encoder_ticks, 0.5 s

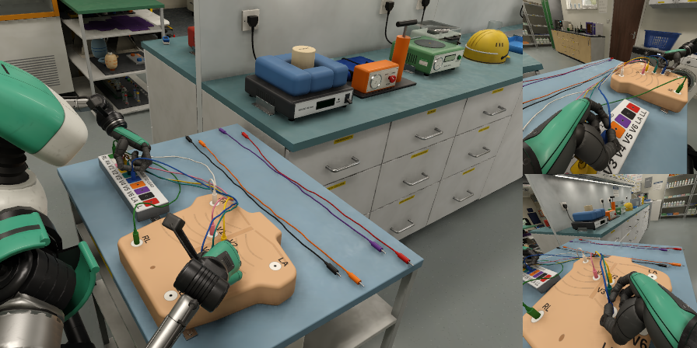R joints 142 120 -107 140 116 -62 26, 374 -238 922, -11 68 -73, 99 17 1, 0, tips 21 39 105, 20 57 105, 7 46 63, -10 43 56, -22 42 51. L joints 100 95 -80 129 135 -53 -1, 394 175 894, -36 -56 -74, -82 57 -3, 0, tips 23 -39 103, 20 -56 103, 6 -45 63, -10 -43 56, -22 -42 51. Torso joints 111. Base. Camera 94 -792 1523, 51 68 -53, 82 -57 5
3662,3410,835,3641,3372,1337,2347,0,21,39,105,20,57,105,7,46,63,-10,43,56,-22,42,51,3189,3130,1143,3520,3583,1442,2039,0,23,-39,103,20,-56,103,6,-45,63,-10,-43,56,-22,-42,51,111,0,0,2048

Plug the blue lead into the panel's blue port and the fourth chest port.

3666,3403,858,3642,3387,1322,2365,7,18,31,107,18,62,108,7,44,70,-10,40,66,-21,39,58,3191,3131,1151,3520,3583,1427,2055,0,20,-48,99,21,-48,102,6,-45,67,-10,-42,59,-21,-40,54,110,0,0,2048
